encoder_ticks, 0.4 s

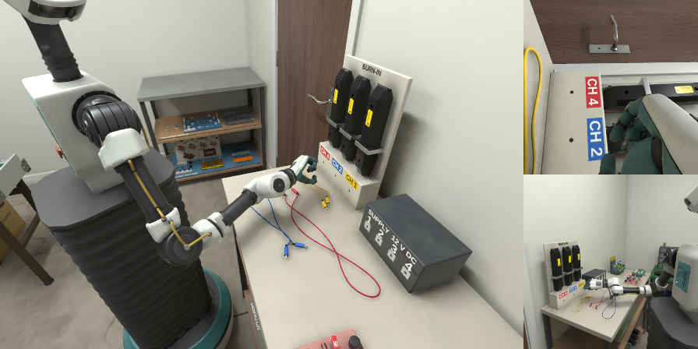R joints -5 34 102 0 -13 -18, 536 -419 105, 75 -47 -46, 65 62 44, 7, tips 17 31 106, 18 63 108, 6 43 75, -10 40 66, -21 39 60. Torso joints 439. Base. Camera -114 -837 660, 54 60 -59, 72 -69 -3
1988,2432,3211,2053,1902,1843,7,17,31,106,18,63,108,6,43,75,-10,40,66,-21,39,60,439,0,0,2048

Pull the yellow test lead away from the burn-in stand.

1999,2428,3208,2073,1867,1868,7,18,31,106,18,63,108,6,43,75,-10,40,66,-21,39,60,439,0,0,2048
